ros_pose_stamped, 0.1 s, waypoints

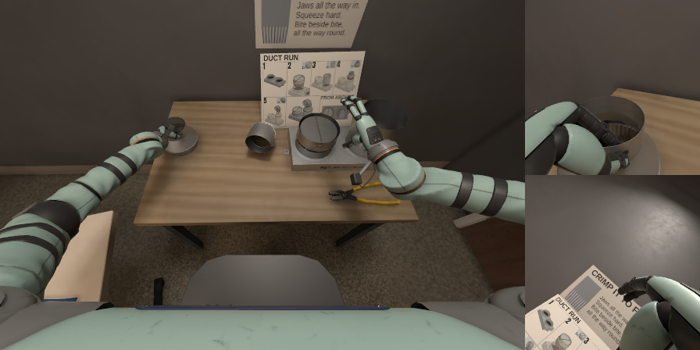R 496 -221 297, 77 28 -57, 54 19 82, 81, tips 13 -21 98, 17 100 98, 3 100 99. L 640 329 95, 48 -47 -74, -70 -71 1, 0, tips 13 -33 104, 18 -41 105, 2 -42 105. Base. Head 0 54. Camera 106 0 680, 51 0 -86, 0 -100 0
right_pose: {position: {x: 0.4956, y: -0.2209, z: 0.2974}, orientation: {x: 0.510, y: 0.726, z: 0.377, w: 0.265}}
right_gripper: {position: 0.0806}
right_thumb: {thumb_x: 0.0131, thumb_y: -0.0213, thumb_z: 0.0975}
right_index: {index_x: 0.0174, index_y: 0.0999, index_z: 0.0976}
right_middle: {middle_x: 0.0033, middle_y: 0.1003, middle_z: 0.0990}
left_pose: {position: {x: 0.6396, y: 0.3288, z: 0.0947}, orientation: {x: 0.865, y: -0.352, z: 0.331, w: 0.137}}
left_gripper: {position: 0.0000}
left_thumb: {thumb_x: 0.0125, thumb_y: -0.0326, thumb_z: 0.1040}
left_index: {index_x: 0.0180, index_y: -0.0411, index_z: 0.1051}
left_middle: {middle_x: 0.0024, middle_y: -0.0423, middle_z: 0.1047}
base: {forward: 0.0000, left: 0.0000, turn_left: 0.000}
head: {pan: 0.001, tilt: 0.951}

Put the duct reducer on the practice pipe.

right_pose: {position: {x: 0.4956, y: -0.2213, z: 0.2979}, orientation: {x: 0.510, y: 0.726, z: 0.377, w: 0.265}}
right_thumb: {thumb_x: 0.0130, thumb_y: -0.0216, thumb_z: 0.0976}
right_index: {index_x: 0.0174, index_y: 0.1000, index_z: 0.0976}
right_middle: {middle_x: 0.0033, middle_y: 0.1004, middle_z: 0.0990}
left_pose: {position: {x: 0.6396, y: 0.3289, z: 0.1011}, orientation: {x: 0.862, y: -0.358, z: 0.333, w: 0.134}}
left_thumb: {thumb_x: 0.0181, thumb_y: -0.0677, thumb_z: 0.0814}
left_index: {index_x: 0.0148, index_y: -0.0171, index_z: 0.0905}
left_middle: {middle_x: 0.0044, middle_y: -0.0300, middle_z: 0.0971}
base: {forward: -0.0001, left: 0.0001, turn_left: -0.001}
